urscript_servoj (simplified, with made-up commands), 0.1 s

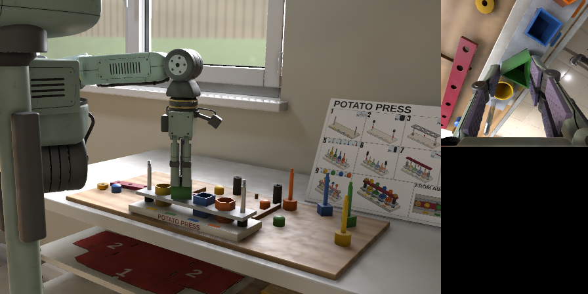R joints -70 106 67 132 62 95 -13, 545 -8 908, 0 0 -100, -81 -59 0, 40. Torso joints 571. Base. Camera -202 -748 1184, 75 63 -19, 65 -76 3
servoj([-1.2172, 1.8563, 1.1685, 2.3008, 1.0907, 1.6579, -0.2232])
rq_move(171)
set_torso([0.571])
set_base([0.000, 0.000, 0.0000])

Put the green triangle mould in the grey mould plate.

servoj([-1.2172, 1.8420, 1.1988, 2.3189, 1.1204, 1.6400, -0.2279])
rq_move(183)
